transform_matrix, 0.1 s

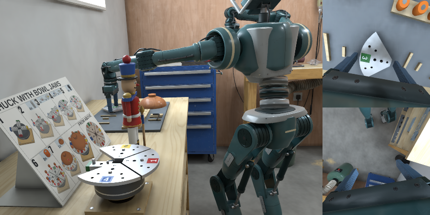R 402 -108 283, 0 0 -100, 0 100 0, 110. L 443 619 38, -1 0 -100, -86 50 1, 102. Base. Camera -964 936 403, 89 -38 -26, -40 -91 -6
right matrix: -1.000 0.003 -0.001 0.402 0.003 1.000 0.001 -0.108 0.001 0.001 -1.000 0.283; gripper: 0.110
left matrix: -0.503 -0.864 -0.007 0.443 -0.864 0.503 0.000 0.619 0.004 0.006 -1.000 0.038; gripper: 0.102
base: 0.000 0.000 0.000

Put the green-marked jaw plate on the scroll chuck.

left matrix: -0.503 -0.864 -0.008 0.443 -0.864 0.503 0.000 0.619 0.004 0.007 -1.000 0.031
